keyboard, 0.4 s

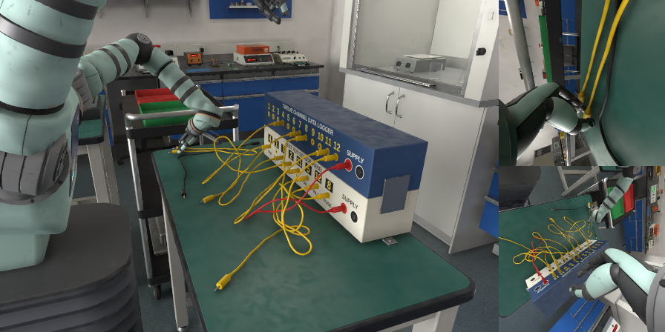R 53 6 693, 56 80 -21, -31 43 85, 9, tips 13 24 104, 13 54 105, 5 37 63. L -247 447 1188, -63 76 -13, 18 -2 -98, 7, tips 13 -25 104, 13 -54 106, 6 -36 62. Base. Camera 458, 0 39 92, 100 1 0

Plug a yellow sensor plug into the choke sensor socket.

L> f1 x4 thumb 0 -4 0 index 0 1 -1
